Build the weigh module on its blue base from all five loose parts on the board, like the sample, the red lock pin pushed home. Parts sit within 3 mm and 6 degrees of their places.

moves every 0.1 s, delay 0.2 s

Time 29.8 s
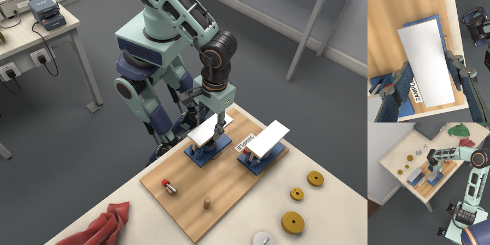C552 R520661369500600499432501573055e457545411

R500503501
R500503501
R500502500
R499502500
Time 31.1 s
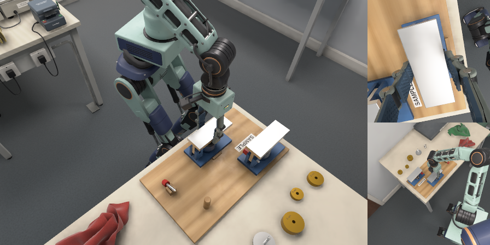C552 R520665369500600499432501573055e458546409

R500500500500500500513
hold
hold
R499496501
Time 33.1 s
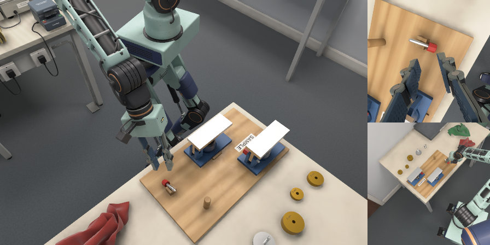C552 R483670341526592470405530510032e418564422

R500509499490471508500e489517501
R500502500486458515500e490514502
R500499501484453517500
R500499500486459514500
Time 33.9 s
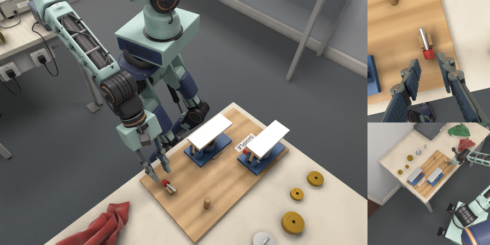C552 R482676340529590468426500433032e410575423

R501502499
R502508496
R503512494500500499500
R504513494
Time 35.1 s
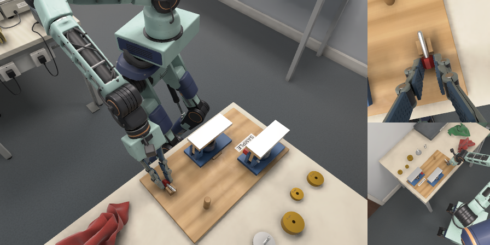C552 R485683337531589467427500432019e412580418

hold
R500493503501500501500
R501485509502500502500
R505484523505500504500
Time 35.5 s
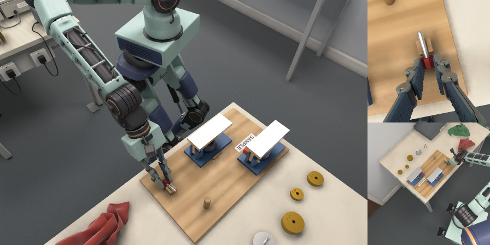C552 R485683337530589467427500432018e412580418

R507488536509500507500
R509492544511500509500
R510494546511500510500
R510494547511500510500
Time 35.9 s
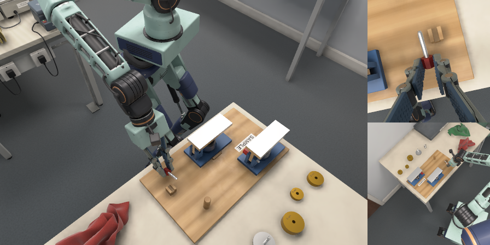C552 R487677348523594475426500432018e416568420

R511494545512500510500e519483494
R511495539511501509500
R512496529509500507500
R513497515506500505500
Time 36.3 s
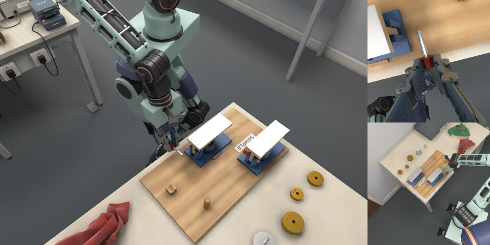C552 R491675368509599490426500433018e425559418

R513499503504500503500
R508500499
hold
hold
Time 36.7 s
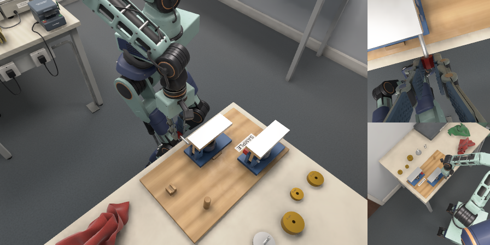C552 R496674374502600498426500433018e430558414

hold
R502500499
R503501499499499499500
R503501499
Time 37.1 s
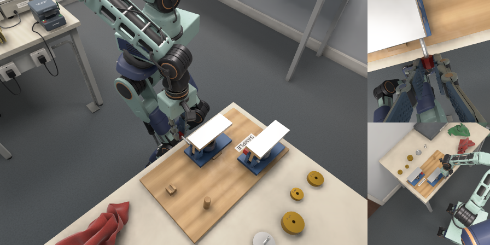C552 R497674374502600498426500433018e431559413

R503500498
R504500496
R504500496
R503500496
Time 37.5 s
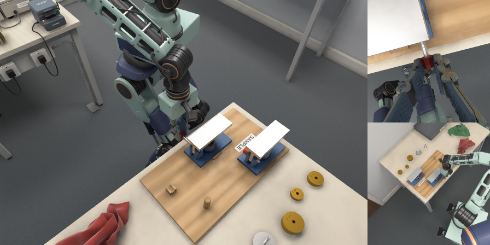C552 R498674373503600497426500432018e431559413

R503500496
R504500496
R504500496
R503500496
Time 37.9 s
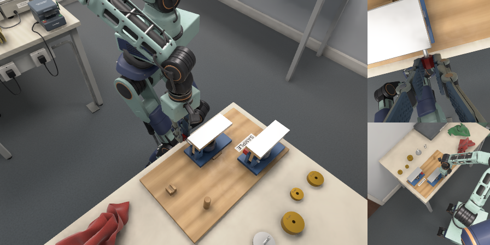C552 R500674371503600497426500432018e432560411

R503500496
R503500496
R503500496
R504500496
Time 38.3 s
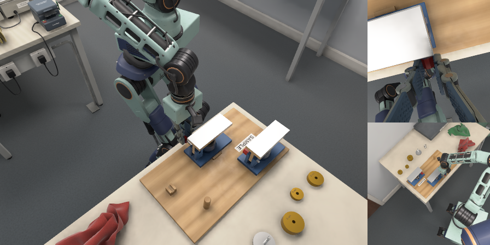C552 R501674370503600497426501432018e433560410

R503500496
R502500498
hold
R500500500
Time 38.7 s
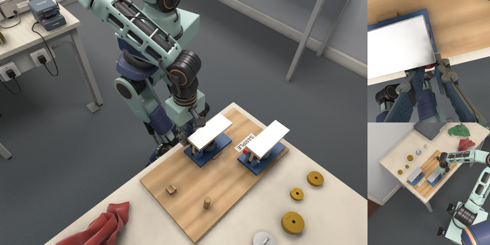C552 R503674368503600497426500432018e435561408

hold
R500500500500500500514
R500500500500500500509
hold
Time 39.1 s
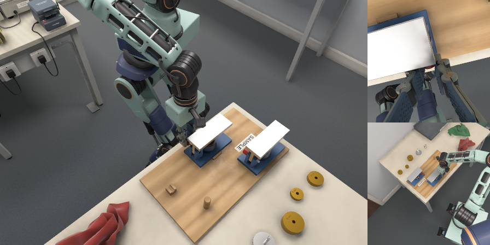C552 R503674368503600497426500432018e435561408

hold
R499500501
R496501504500500501500
R493501508
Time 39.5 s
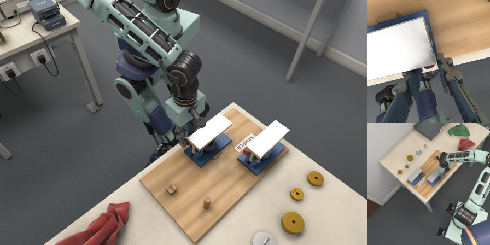C552 R503674368503600497426500432027e435561408

R492501509501501501500
R493501508501501501500
R496501504500500501500
hold
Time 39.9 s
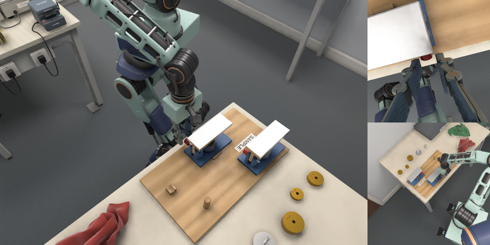C552 R500675371502600498426500433027e434560410

hold
R501500500501500500473
hold
R500500500
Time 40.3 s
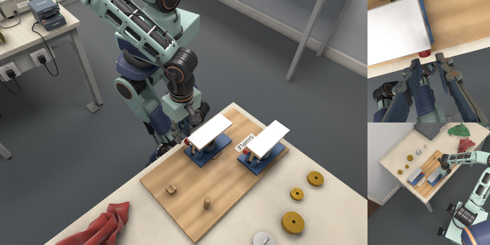C552 R499675371501600498426499433027e433559411

hold
hold
hold
hold
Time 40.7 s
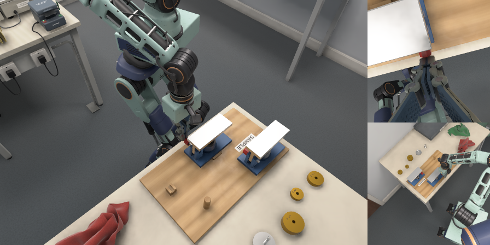C552 R500675371501600498426500433000e433560410

R503500497
R506500494
R506500493
R505500494
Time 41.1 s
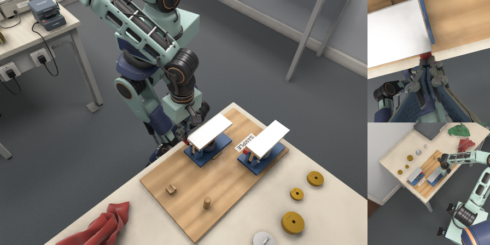C552 R501675370501600498426500433000e434560409

R504500495
R504500496
hold
R501500499499500500500
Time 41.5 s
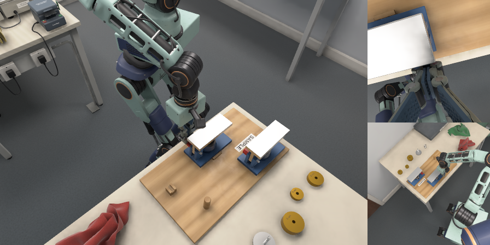C552 R503675368501600499426500433000e436561407

hold
hold
R494498507500500500540
R486493516500500500540
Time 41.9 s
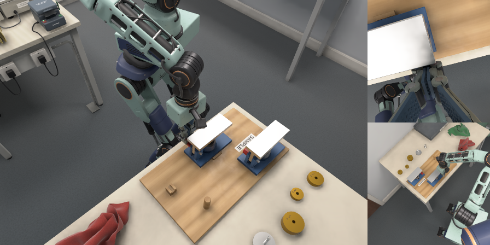C552 R503675368500600498426499433000e436561407

R481479521500500499540
R481465521500500499540e481478538
R483456518500500500540e484478540
R487455514500500501540e489480537
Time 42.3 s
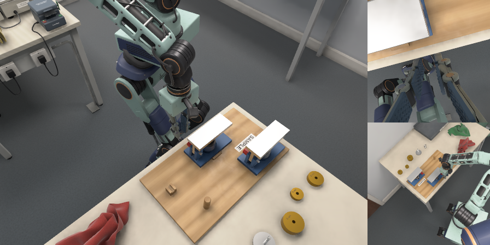C552 R497669375501600498426499433028e432556414

R491465510501500501540e494487528
R494475506501500500540e496492519
R497487502501500500540
R499496500501500500540
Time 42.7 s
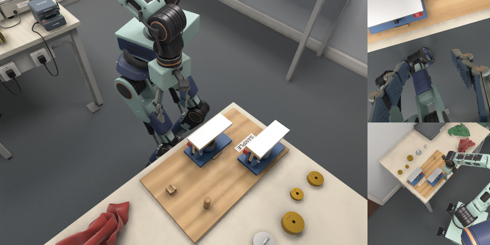C552 R491651381501600497426499433092e426547432

R500501500501500500532
R500500500
hold
hold
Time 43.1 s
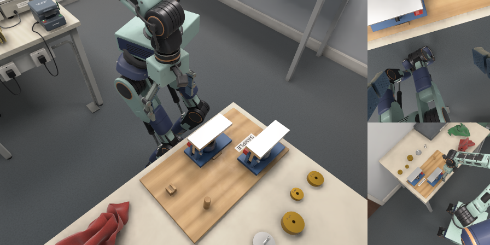C552 R491650381501600498426499433138e426547433

hold
hold
hold
hold
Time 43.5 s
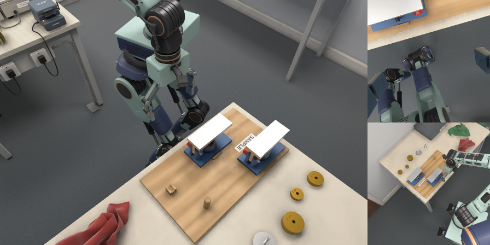C552 R491650381501600498426499433138e426547433

hold
hold
hold
hold
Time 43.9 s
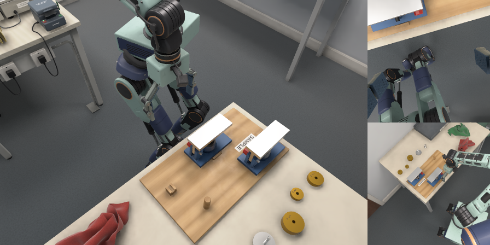C552 R491650381501600498426499433138e426547433

done
